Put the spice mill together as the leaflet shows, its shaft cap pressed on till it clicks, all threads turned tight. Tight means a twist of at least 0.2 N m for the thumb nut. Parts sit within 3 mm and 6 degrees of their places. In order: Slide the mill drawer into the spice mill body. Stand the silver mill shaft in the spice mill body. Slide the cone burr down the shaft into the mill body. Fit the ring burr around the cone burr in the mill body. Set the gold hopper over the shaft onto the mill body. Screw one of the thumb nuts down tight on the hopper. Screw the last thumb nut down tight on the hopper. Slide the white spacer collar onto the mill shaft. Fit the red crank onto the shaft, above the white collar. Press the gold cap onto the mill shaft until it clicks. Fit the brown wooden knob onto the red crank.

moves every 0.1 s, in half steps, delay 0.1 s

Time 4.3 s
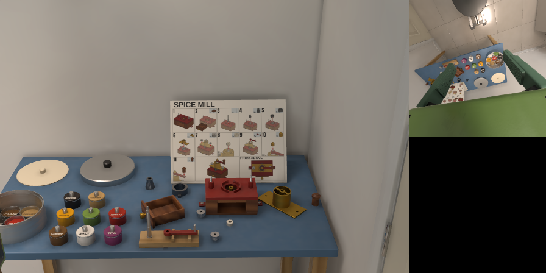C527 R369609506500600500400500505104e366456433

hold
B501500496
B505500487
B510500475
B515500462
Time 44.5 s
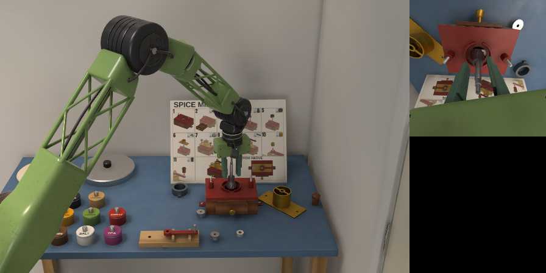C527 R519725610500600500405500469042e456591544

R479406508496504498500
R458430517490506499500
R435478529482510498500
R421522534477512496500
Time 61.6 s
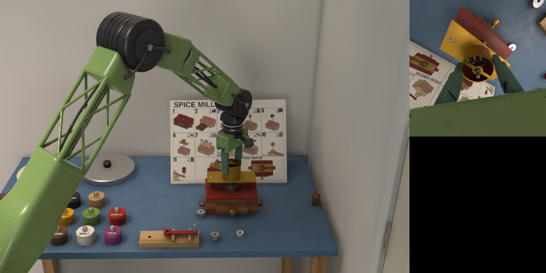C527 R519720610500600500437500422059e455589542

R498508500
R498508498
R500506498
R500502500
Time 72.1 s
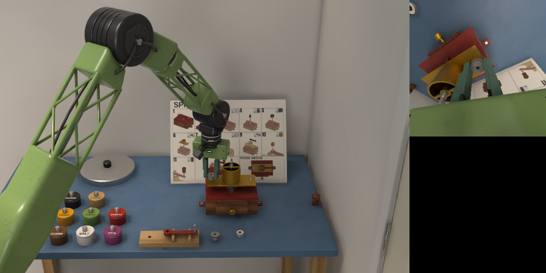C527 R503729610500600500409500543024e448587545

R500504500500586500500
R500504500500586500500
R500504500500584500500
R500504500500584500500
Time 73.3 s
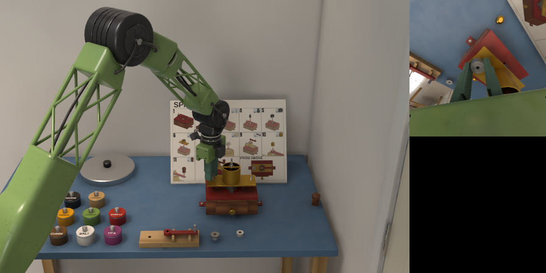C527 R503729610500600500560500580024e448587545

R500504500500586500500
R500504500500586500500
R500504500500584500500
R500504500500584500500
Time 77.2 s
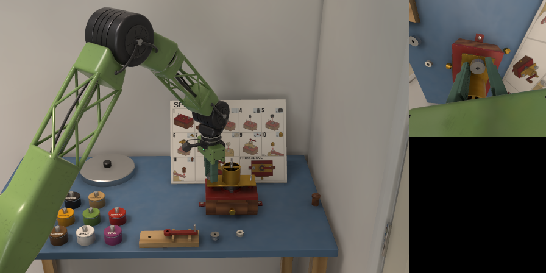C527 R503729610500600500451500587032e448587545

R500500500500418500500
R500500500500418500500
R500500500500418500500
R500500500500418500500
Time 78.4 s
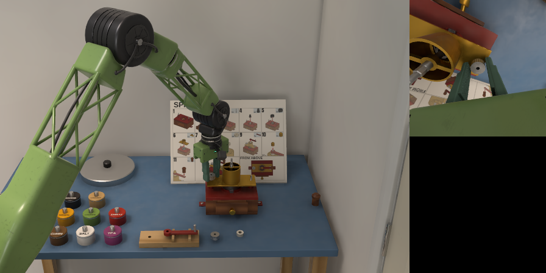C527 R503729610500600500427500432032e448587545

R500500500500418500500
R500500500500418500500
R500500500500418500500
R500500500500418500500
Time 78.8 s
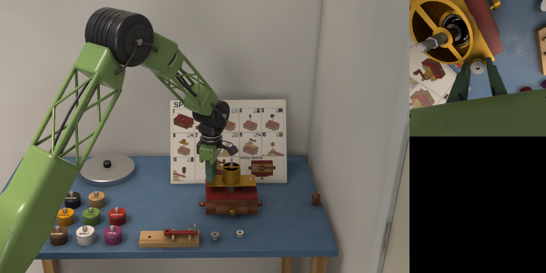C527 R503729610500600500486500401032e448587545

R500500500500418500500
R500500500500418500500
R500500500500418500500
R500500500500424500500
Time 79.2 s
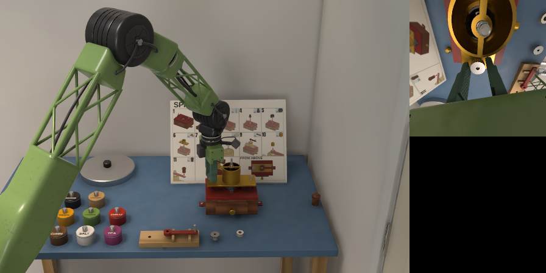C527 R503729610500600500538500407032e448587545

R500500500500452500500
hold
hold
hold
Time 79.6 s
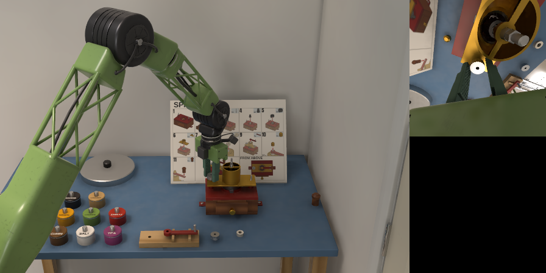C527 R503729610500600500563500422032e448587545

R500500500500500500468
hold
hold
R500500500
hold
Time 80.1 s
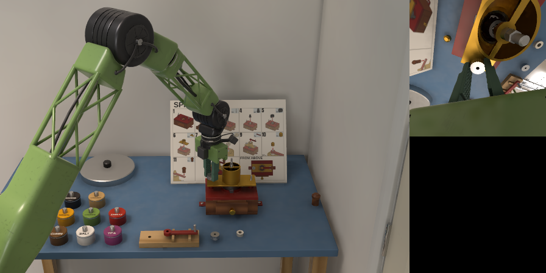C527 R503729610500600500563500422026e448587545

hold
R500500500500506500500
R500500500500534500500
R500500500500564500500
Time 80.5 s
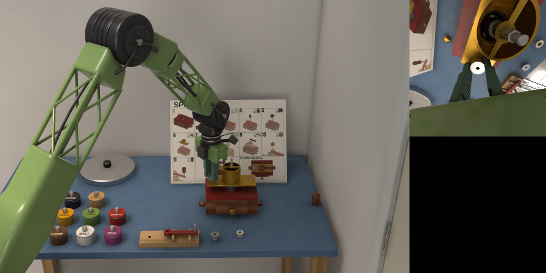C527 R503729610500600500559500419026e448587545

R500500500500578500500
R500500500500582500500
R500500500500582500500
R500500500500582500500
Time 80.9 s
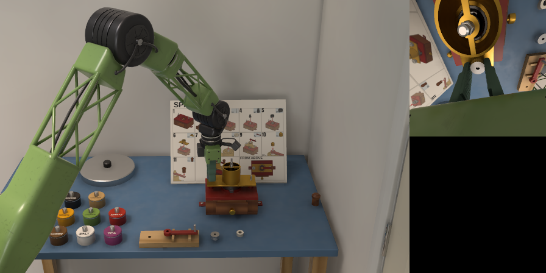C527 R503729610500600500499500400026e448587545

R500500500500582500500
R500500500500582500500
R500500500500582500500
R500500500500582500500
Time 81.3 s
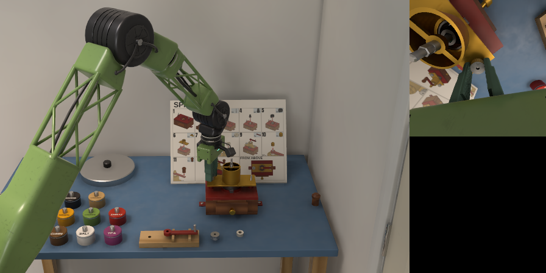C527 R503729610500600500449500414026e448587545

R500500500500582500500
R500500500500582500500
R500500500500582500500
R500500500500582500500
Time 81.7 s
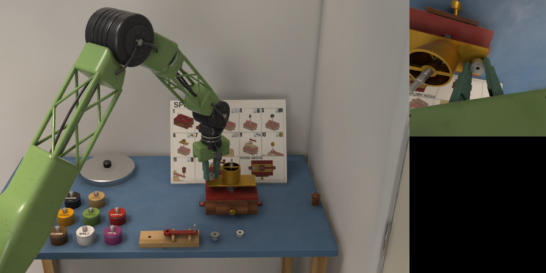C527 R503729610500600500406500466026e448587545

R500500500500582500500
R500500500500582500500
R500500500500582500500
R500500500500582500500
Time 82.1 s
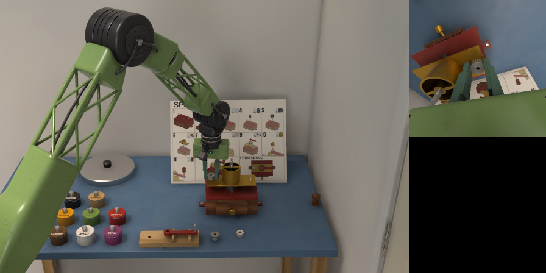C527 R503729610500600500402500518026e448587545

R500500500500582500500
R500502500500582500500
R500502500500582500500
R500502500500582500500
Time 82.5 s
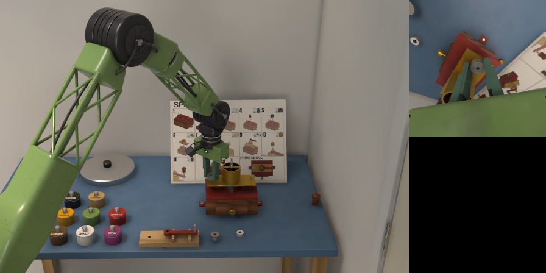C527 R503729610500600500429500571026e448587545

R500502500500582500500
R500502500500582500500
R500502500500582500500
R500502500500582500500
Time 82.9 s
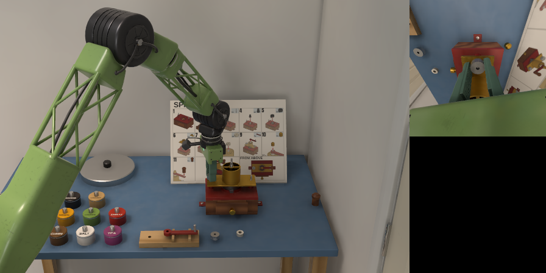C527 R503729610500600500489500599026e448587545

R500502500500582500500
R500502500500582500500
R500502500500582500500
R500502500500582500500
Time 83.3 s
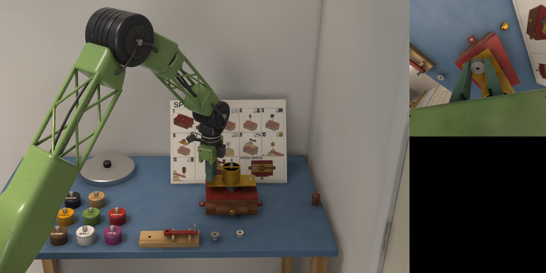C527 R503729610500600500548500588026e448587545

R500502500500582500500
R500502500500582500500
R500502500500582500500
R500502500500582500500
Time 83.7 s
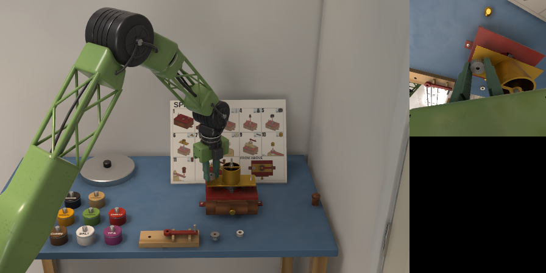C527 R503729610500600500586500552026e448587545

R500502500500582500500
R500502500500582500500
R500502500500582500500
R500502500500582500500
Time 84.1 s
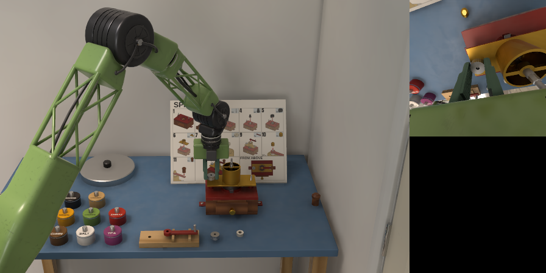C527 R503729610500600500599500486026e448587545

R500502500500576500500
R500502500500548500500
R500502500500518500500
hold
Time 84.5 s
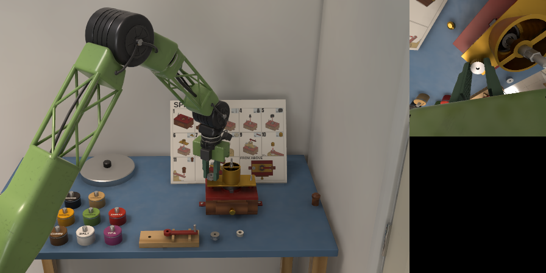C527 R503730610500600500587500452026e448587545

hold
R500502500500500500510
R500502500500500500507
hold
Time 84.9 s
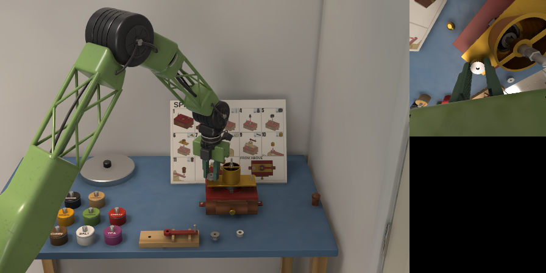C527 R503730610500600500587500451029e448587545

hold
R500500500500494500500
R500500500500466500500
R500500500500436500500
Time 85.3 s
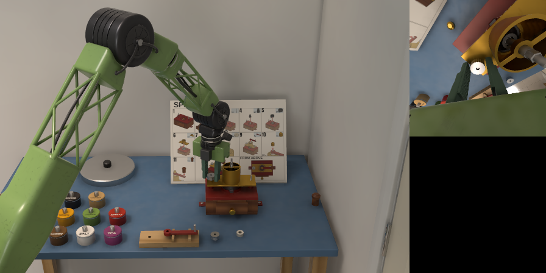C527 R503730610500600500592500460033e449588545

R500500500500420500500
R500500500500418500500
R500500500500418500500
R500500500500418500500
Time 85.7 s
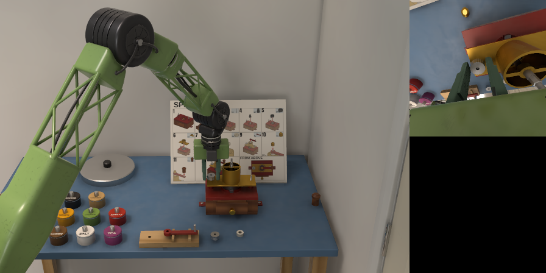C527 R503730610500600500599500511033e449588545

R500500500500418500500
R500500500500418500500
R500500500500418500500
R500500500500418500500
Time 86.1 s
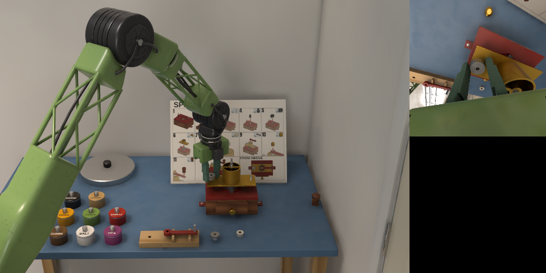C527 R503730610500600500576500566033e449588545

R500500500500418500500
R500500500500418500500
R500500500500418500500
R500500500500418500500
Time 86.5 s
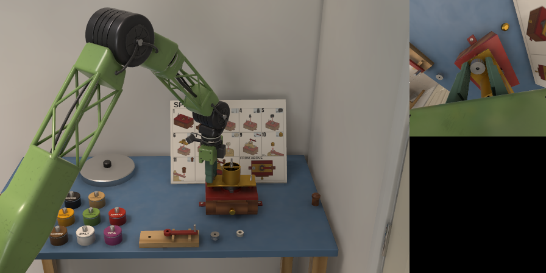C527 R503730610500600500517500598033e449588545

R500500500500418500500
R500500500500418500500
R500500500500418500500
R500500500500418500500
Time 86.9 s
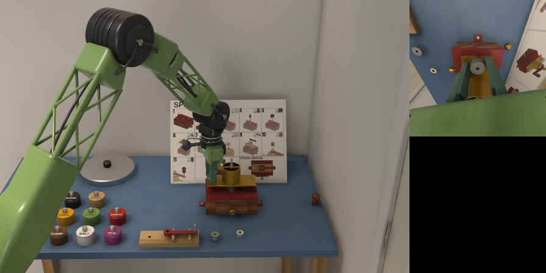C527 R503730610500600500458500591033e449588545

R500500500500418500500
R500500500500418500500
R500500500500418500500
R500500500500418498500
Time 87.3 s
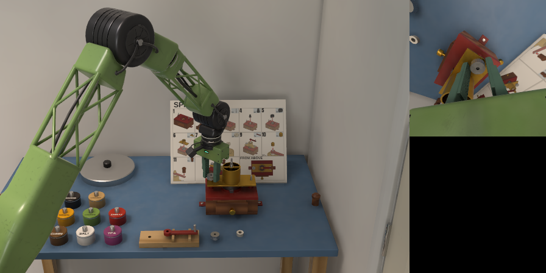C527 R503730610500600500414500551033e449588545

R500500500500418498500
R500500500500418500500
R500500500500418500500
R500500500500418500500
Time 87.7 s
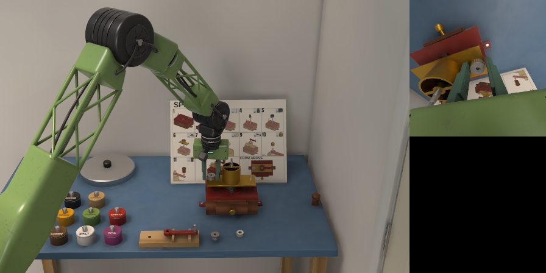C527 R503730610500600500400500500033e449587545

R498498500500418500500
R500500500500418500500
R500500500500418500500
R500500500500418500500
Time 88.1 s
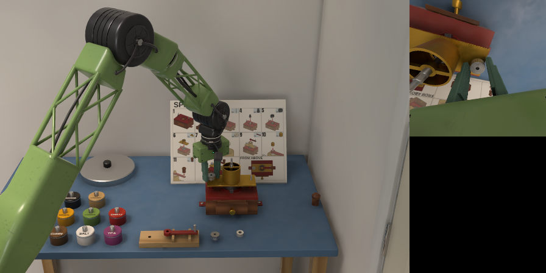C527 R503730610500600500422500437033e449587545

R500500500500418500500
R500500500500418500500
R500500500500418500500
R500500500500418498500
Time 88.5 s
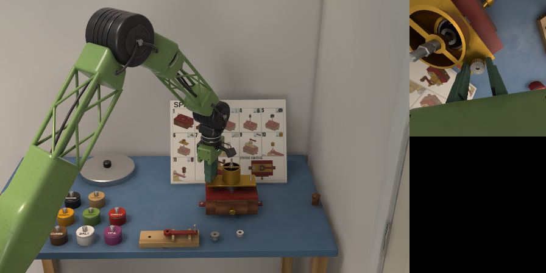C527 R503730610500600500465500407033e449587545

R500500500500418498500
R500500500500418500500
R500500500500418500500
R500500500500418500500
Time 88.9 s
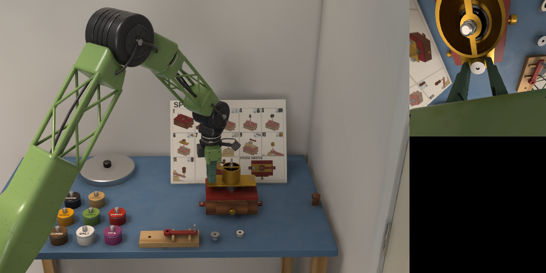C527 R503730610500600500531500405033e448587545

R500500500500424500500
R500500500500452500500
R500500500500482500500
hold
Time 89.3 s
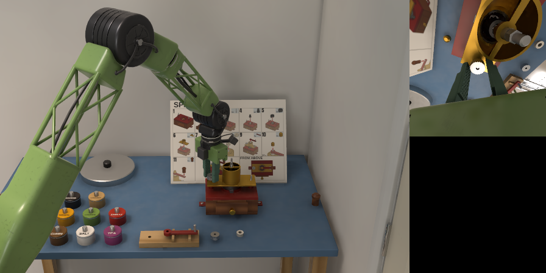C527 R503730610500600500563500423033e448587545

hold
R500500500500500500467
hold
hold
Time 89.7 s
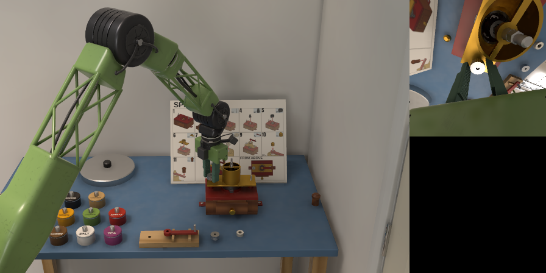C527 R503730610500600500564500423025e449588545

hold
hold
hold
R500500500500506500500
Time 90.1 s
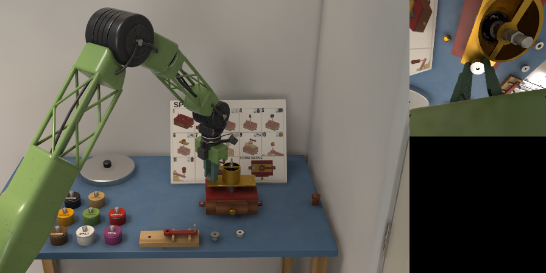C527 R503730610500600500564500423024e449588545

R500500500500534500500
R500500500500564500500
R500500500500580500500
R500500500500582500500
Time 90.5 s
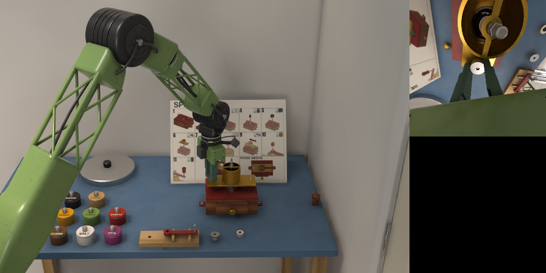C527 R503730610500600500529500404024e449588545

R500500500500582500500
R500500500500582500500
R500500500500582500500
R500500500500582500500
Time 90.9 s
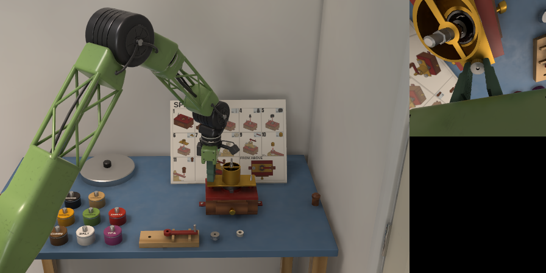C527 R503730610500600500477500403024e449588545

R500500500500582500500
R500500500500582500500
R500500500500582500500
R500500500500582500500
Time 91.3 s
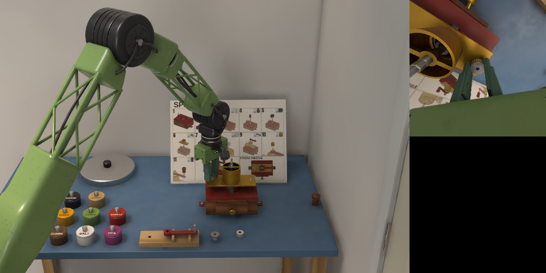C527 R503730610500600500421500439024e449588545

R500500500500582500500
R500500500500582500500
R500500500500584500500
R500500500500584500500
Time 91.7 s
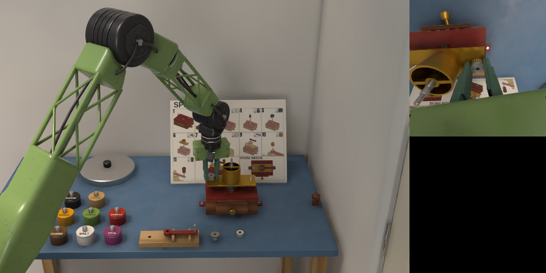C527 R503730610500600500401500487024e449588545

R500500500500582500500
R500500500500582500500
R500500500500582500500
R500500500500582500500
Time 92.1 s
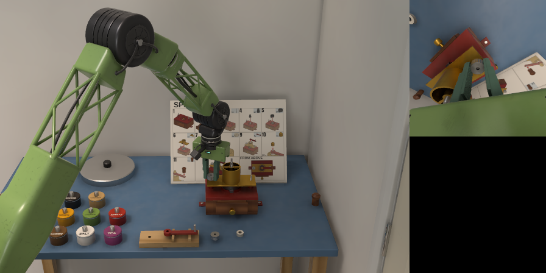C527 R503730610500600500415500553024e449588545

R500500500500582500500
R500500500500582500500
R500500500500582500500
R500500500500582500500
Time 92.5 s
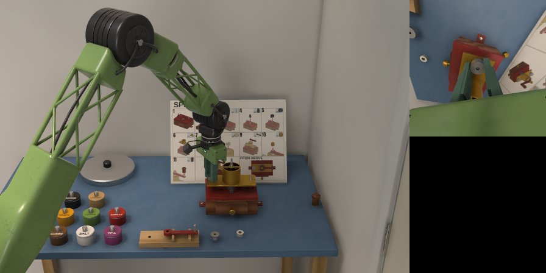C527 R503730610500600500453500588024e449588545

R500500500500582500500
R500500500500582500500
R500500500500582500500
R500500500500582500500
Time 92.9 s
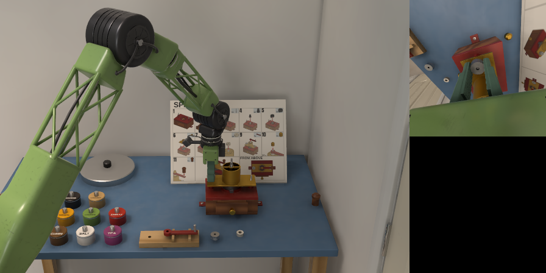C527 R503730610500600500519500598024e449588545

R500500500500582500500
R500500500500582500500
R500500500500582500500
R500500500500582500500
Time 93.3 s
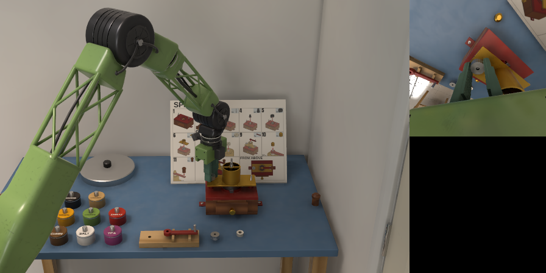C527 R503730610500600500566500575024e449588545

R500500500500582500500
R500500500500582500500
R500500500500582500500
R500500500500584500500
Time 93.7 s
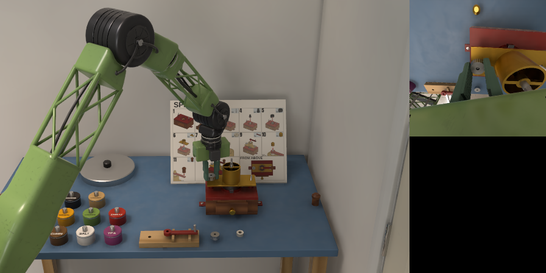C527 R503730610500600500597500524024e449588545

R500500500500584500500
R500500500500582500500
R500500500500576500500
R500500500500548500500
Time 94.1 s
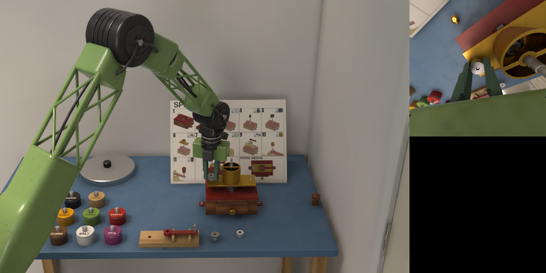C527 R503730610500600500593500464024e449588545

R500500500500518500500
hold
hold
R500500500500500500510
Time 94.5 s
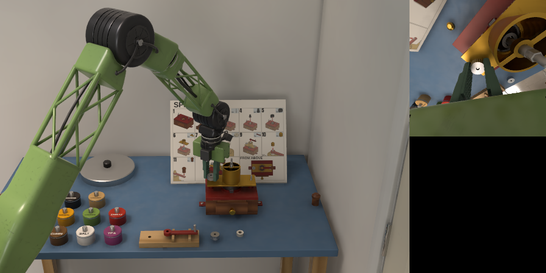C527 R503730610500600500587500451024e449588545

R500500500500500500508
hold
hold
R500500500500494500500
R500500500500466500500
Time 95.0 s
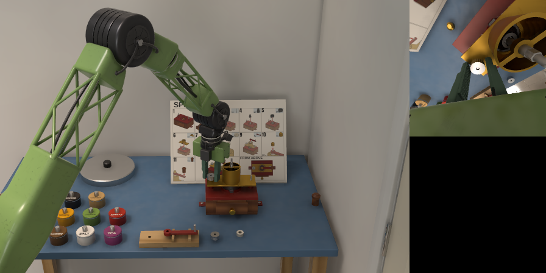C527 R503730610500600500587500451032e449588545

R500500500500436500500
R500500500500420500500
R500500500500418500500
R500500500500418500500
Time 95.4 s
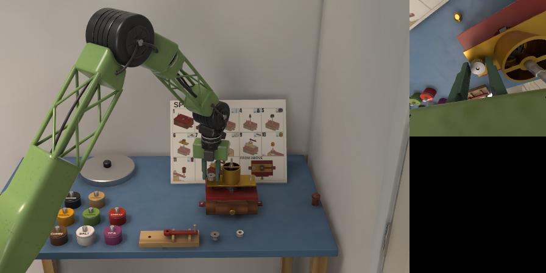C527 R503730610500600500599500488032e449588545

R500500500500418500500
R500500500500418500500
R500500500500418500500
R500500500500418500500
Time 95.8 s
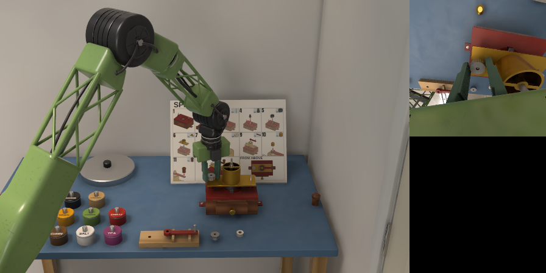C527 R503730610500600500588500547032e449588545

R500500500500418500500
R500500500500418500500
R500500500500418500500
R500500500500418500500
